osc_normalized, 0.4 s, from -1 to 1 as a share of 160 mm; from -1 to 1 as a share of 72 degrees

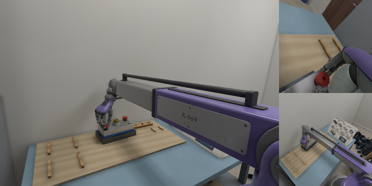R 735 261 107, 0 0 -100, -73 68 0, 26, tips 15 25 122, 24 66 123, 6 67 123, -9 31 79, -18 32 70. Base. Camera -63 308 473, 94 -27 -23, -27 -96 4

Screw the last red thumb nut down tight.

[-0.001, 0.002, 0.001, 0.005, 0.002, -0.251, 0.81, 0.016, 0.146, -0.044, -0.009, -0.049, -0.012, -0.005, -0.055, -0.022, 0.000, -0.005, -0.022, 0.011, -0.009, -0.031, 0.000, 0.000, 0.000]
